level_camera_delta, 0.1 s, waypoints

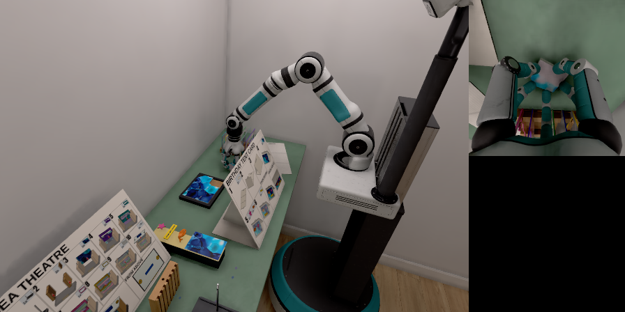R 28 816 1163, 0 100 0, -33 0 94, 47, tips 0 -31 145, 29 -10 146, 19 26 146, -19 24 146, -27 -9 146. Base. Camera 841, 2 55 84, 100 -4 0

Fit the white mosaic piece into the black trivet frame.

R500479500501500501485t500504499i490504496m494492496r507493497l509503496 B500500500
